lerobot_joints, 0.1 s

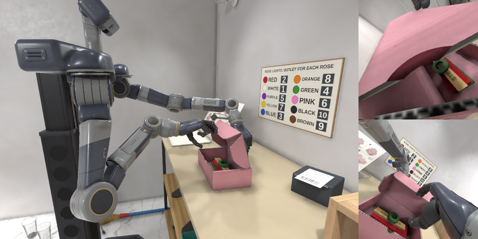R joints 76 24 -120 127 -39 -58 55, 465 -76 177, 68 8 -73, 72 8 69, 67, tips 15 7 124, 24 86 125, 7 93 125, -10 40 66, -21 39 60. L joints 0 74 -63 25 96 -71 -80, 635 -25 77, 8 -3 -100, 5 100 -3, 79, tips 15 0 124, 24 -94 125, 7 -94 125, -10 -40 66, -22 -39 60. Torso joints 566. Base. Camera 275 -779 414, 11 97 -21, 99 -11 -2
{"right_j1.pos": 76.2, "right_j2.pos": 24.3, "right_j3.pos": -120.1, "right_j4.pos": 127.2, "right_j5.pos": -38.9, "right_j6.pos": -57.6, "right_j7.pos": 55.4, "right_grip.pos": 70, "right_thumb_x.pos": 14.7, "right_thumb_y.pos": 7.3, "right_thumb_z.pos": 124.3, "right_index_x.pos": 23.9, "right_index_y.pos": 86.5, "right_index_z.pos": 125.3, "right_middle_x.pos": 6.5, "right_middle_y.pos": 92.8, "right_middle_z.pos": 125.1, "right_ring_x.pos": -9.9, "right_ring_y.pos": 40.1, "right_ring_z.pos": 65.9, "right_little_x.pos": -21.1, "right_little_y.pos": 39.2, "right_little_z.pos": 59.8, "left_j1.pos": -0.5, "left_j2.pos": 73.7, "left_j3.pos": -62.7, "left_j4.pos": 24.9, "left_j5.pos": 95.6, "left_j6.pos": -70.8, "left_j7.pos": -79.7, "left_grip.pos": 82, "left_thumb_x.pos": 14.5, "left_thumb_y.pos": -0.1, "left_thumb_z.pos": 124.0, "left_index_x.pos": 23.8, "left_index_y.pos": -94.1, "left_index_z.pos": 125.1, "left_middle_x.pos": 6.7, "left_middle_y.pos": -93.5, "left_middle_z.pos": 125.3, "left_ring_x.pos": -10.2, "left_ring_y.pos": -40.2, "left_ring_z.pos": 66.2, "left_little_x.pos": -21.6, "left_little_y.pos": -38.8, "left_little_z.pos": 59.8, "t1.pos": 565.8, "forward.pos": 0.0, "left.pos": 0.0, "turn_left.pos": 0.0}

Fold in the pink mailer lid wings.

{"right_j1.pos": 66.0, "right_j2.pos": 17.7, "right_j3.pos": -105.0, "right_j4.pos": 130.7, "right_j5.pos": -28.1, "right_j6.pos": -65.2, "right_j7.pos": 39.9, "right_grip.pos": 66, "right_thumb_x.pos": 14.7, "right_thumb_y.pos": 7.3, "right_thumb_z.pos": 124.3, "right_index_x.pos": 23.9, "right_index_y.pos": 86.2, "right_index_z.pos": 125.3, "right_middle_x.pos": 6.5, "right_middle_y.pos": 86.6, "right_middle_z.pos": 125.1, "right_ring_x.pos": -10.0, "right_ring_y.pos": 40.0, "right_ring_z.pos": 65.9, "right_little_x.pos": -20.8, "right_little_y.pos": 39.3, "right_little_z.pos": 59.9, "left_j1.pos": -0.5, "left_j2.pos": 73.7, "left_j3.pos": -62.8, "left_j4.pos": 24.9, "left_j5.pos": 95.6, "left_j6.pos": -70.9, "left_j7.pos": -79.7, "left_grip.pos": 82, "left_thumb_x.pos": 14.6, "left_thumb_y.pos": -0.2, "left_thumb_z.pos": 124.0, "left_index_x.pos": 24.0, "left_index_y.pos": -94.8, "left_index_z.pos": 125.0, "left_middle_x.pos": 6.7, "left_middle_y.pos": -93.7, "left_middle_z.pos": 125.3, "left_ring_x.pos": -10.3, "left_ring_y.pos": -40.2, "left_ring_z.pos": 65.3, "left_little_x.pos": -21.3, "left_little_y.pos": -38.8, "left_little_z.pos": 59.8, "t1.pos": 565.1, "forward.pos": -0.1, "left.pos": 0.2, "turn_left.pos": 0.0}
